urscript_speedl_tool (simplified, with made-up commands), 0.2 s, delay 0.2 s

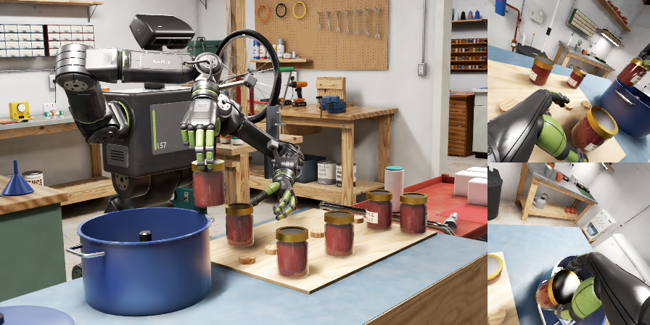R -82 237 1368, 0 100 0, -12 0 -99, 64, tips 15 8 125, 24 86 126, 7 87 125, -10 43 56, -22 42 51. L 43 417 1635, -69 44 -58, -64 -1 76, 96, tips 15 10 123, 24 -104 125, 6 -104 125, -10 -41 66, -21 -39 60. Base. Camera 1383, 0 17 98, 100 3 0

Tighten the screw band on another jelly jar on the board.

right: speedl(in_tool([-0.069, 0.169, 0.012, -0.01, 0.00, -0.08]), a=5)
right: rq_move(126)
right: set_thumb([0.000, 0.000, 0.000])
right: set_index([0.000, 0.000, 0.000])
right: set_middle([0.000, 0.000, 0.000])
right: set_ring([0.000, 0.000, 0.000])
right: set_little([0.000, 0.000, 0.000])
left: speedl(in_tool([0.001, -0.001, 0.002, 0.00, 0.00, 0.00]), a=5)
left: rq_move(0)
left: set_thumb([0.000, 0.000, 0.000])
left: set_index([0.000, 0.000, 0.000])
left: set_middle([0.000, 0.000, 0.000])
left: set_ring([0.000, 0.000, 0.000])
left: set_little([0.000, 0.000, 0.000])
set_base([0.000, 0.000, 0.00])
